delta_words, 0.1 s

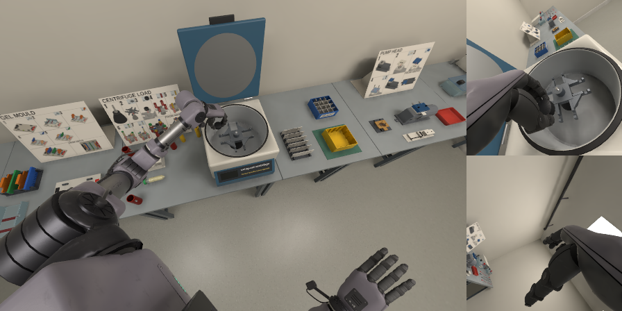R 394 537 -80, 90 24 35, 0 -83 56, 96, tips 15 -12 123, 26 105 124, 5 106 125, -16 106 122, -40 102 103. L -74 670 485, 0 100 0, -86 0 -51, 29, tips 15 -25 124, 22 -68 125, 5 -69 125, -12 -43 56, -28 -40 51. Base. Camera 930, 0 90 43, 100 0 0

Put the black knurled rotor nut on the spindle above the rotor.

R right 0 tipaway 0i500500500r500500500 L right 0 tipaway 0 close 15t505462484i499518494m500520492r500500500l500501501 B537486475
